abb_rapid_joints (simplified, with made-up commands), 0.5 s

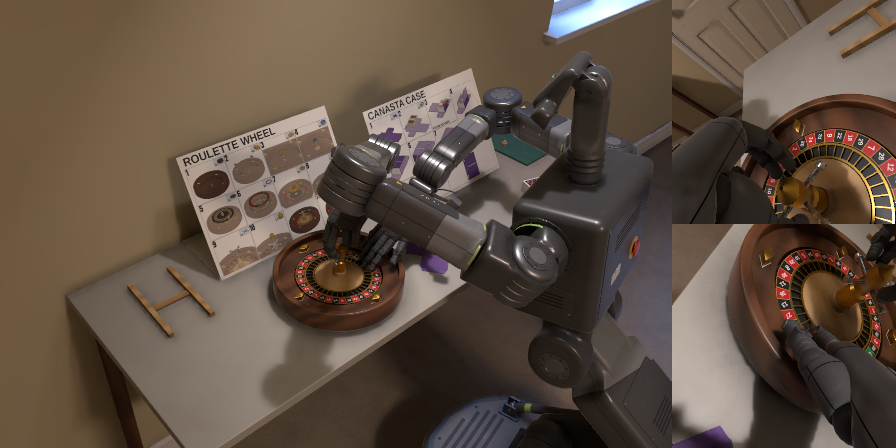R joints 94 25 -96 115 -108 60 -154, 388 27 816, -6 -16 -99, 38 91 -17, 30, tips 56 104 75, 27 143 97, 4 154 101, -18 145 97, -40 123 85. L joints 124 22 -120 103 -83 104 -19, 463 178 901, 1 3 -100, -2 -100 -3, 40, tips 15 -19 125, 24 -75 126, 7 -75 126, -10 -40 64, -22 -40 57. Torso joints 203. Base. Camera -211 1104 1824, 48 -64 -60, -80 -60 1
T_ROB_R: MoveAbsJ [94.2,25.3,-95.7,114.9,-108.0,59.9,-153.5], v10, fine, tool0;
T_ROB_R: g_MoveTo 30.2;
T_ROB_R: Set_thumb [55.8,103.7,74.7];
T_ROB_R: Set_index [26.9,143.4,96.8];
T_ROB_R: Set_middle [4.1,154.3,101.4];
T_ROB_R: Set_ring [-17.8,145.2,97.1];
T_ROB_R: Set_little [-39.7,122.9,85.1];
T_ROB_L: MoveAbsJ [123.7,21.8,-119.5,103.2,-82.6,103.7,-18.8], v10, fine, tool0;
T_ROB_L: g_MoveTo 40.5;
T_ROB_L: Set_thumb [15.0,-19.2,124.8];
T_ROB_L: Set_index [24.0,-74.8,125.9];
T_ROB_L: Set_middle [6.5,-74.6,125.6];
T_ROB_L: Set_ring [-9.6,-40.4,63.8];
T_ROB_L: Set_little [-21.7,-39.7,57.1];
Set_torso [203.1];
Set_base [0.0,0.0,0.0];

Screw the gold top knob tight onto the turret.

T_ROB_R: MoveAbsJ [93.2,25.0,-96.6,114.3,-109.1,59.3,-153.6], v20, fine, tool0;
T_ROB_R: g_MoveTo 28.8;
T_ROB_R: Set_thumb [56.0,103.8,74.6];
T_ROB_R: Set_index [26.9,143.6,97.2];
T_ROB_R: Set_middle [4.7,153.4,101.3];
T_ROB_R: Set_ring [-17.8,144.9,97.4];
T_ROB_R: Set_little [-39.7,122.5,85.4];
T_ROB_L: MoveAbsJ [125.6,18.5,-122.6,103.2,-81.5,102.7,-17.2], v30, fine, tool0;
T_ROB_L: g_MoveTo 40.3;
T_ROB_L: Set_thumb [14.8,-19.3,124.8];
T_ROB_L: Set_index [24.0,-74.7,125.9];
T_ROB_L: Set_middle [6.5,-75.2,125.5];
T_ROB_L: Set_ring [-9.6,-40.4,65.3];
T_ROB_L: Set_little [-20.9,-38.6,59.8];
Set_base [-0.1,-0.1,0.0];
